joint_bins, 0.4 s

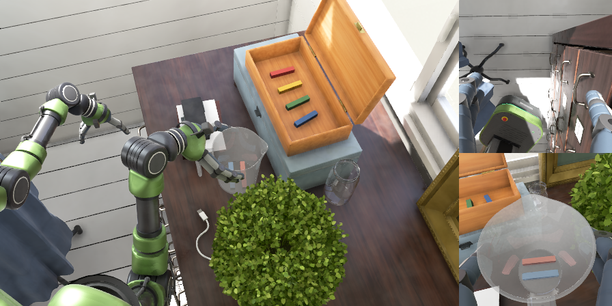R joints -15 21 130 144 90 -50, 573 -278 1138, 30 -80 -52, -94 -35 0, 110, tips 0 -63 146, 12 65 147, -12 62 147. L joints 6 40 44 39 -71 103, 721 222 753, 1 0 -100, 47 -88 1, 126, tips 0 75 145, 12 -74 147, -12 -74 147. Torso joints 572. Camera 3 -452 2152, 48 16 -86, 31 -95 0

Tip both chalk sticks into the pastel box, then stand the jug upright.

126 139 130 126 139 121 192 128 128 128 128 128 128 128 128 128 128 128 128 128 128 128 255 128 128 128 128 128 128 128 128 128 128
